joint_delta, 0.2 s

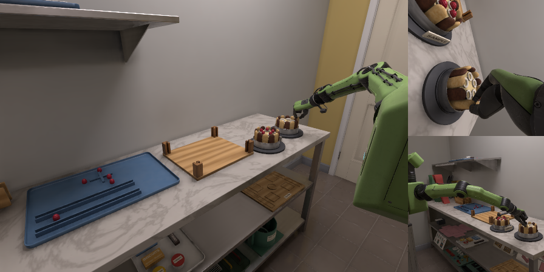R joints -44 102 52 21 70, 450 -766 929, 18 -54 -82, 97 24 6, 0, tips 16 36 124, 17 56 126, 7 45 62, -10 43 56. Torso joints 631. Base. Camera 155 504 1323, 58 -72 -39, -79 -62 -3

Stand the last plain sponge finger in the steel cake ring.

R501503495506503500t501509497i501491497m500500500r500499501 T483 B500500500
